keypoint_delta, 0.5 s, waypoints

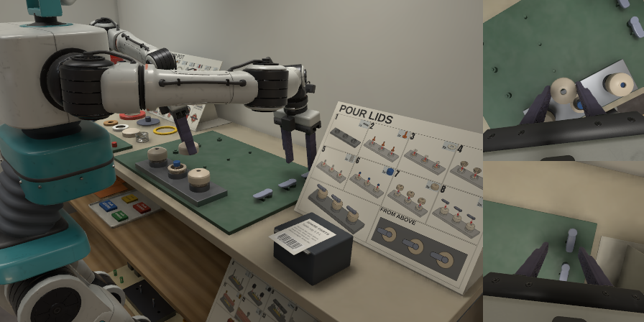R 168 460 1090, 15 98 14, 69 0 -72, 70. L -158 426 1134, 23 97 9, 36 0 -93, 58. Base. Camera 528, 0 39 92, 100 1 0

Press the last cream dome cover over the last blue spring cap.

R541508514511497508506497503 L491491456497500508504501490 B500500500
